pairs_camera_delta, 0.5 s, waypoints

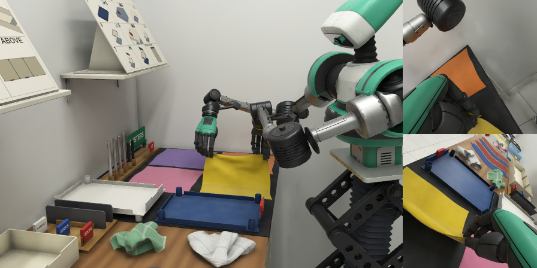R 35 71 1538, 0 97 25, -21 24 -95, 0, tips 16 57 121, 23 67 126, 3 63 124, -12 60 122, -28 62 109. L 239 81 1488, 1 97 25, -22 24 -94, 0, tips 12 -37 123, 21 -46 124, 3 -47 126, -13 -47 121, -28 -49 109. Base. Camera 556, 0 -97 -25

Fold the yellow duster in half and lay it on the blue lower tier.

R: position x=-6 y=-32 z=-30 thumb thumb_x=+4 thumb_y=+30 thumb_z=-21 index index_x=-3 index_y=-25 index_z=-9 middle middle_x=+1 middle_y=-9 middle_z=-4 ring ring_x=+0 ring_y=+1 ring_z=+0 little little_x=+0 little_y=+1 little_z=+0 | L: position x=-5 y=-32 z=-30 thumb thumb_x=+8 thumb_y=-36 thumb_z=-19 index index_x=-3 index_y=+20 index_z=-11 middle middle_x=+2 middle_y=+12 middle_z=-7 ring ring_x=+0 ring_y=+0 ring_z=+0 little little_x=+0 little_y=+0 little_z=+0 | base forward=+0 left=+0 turn_left=+0.0
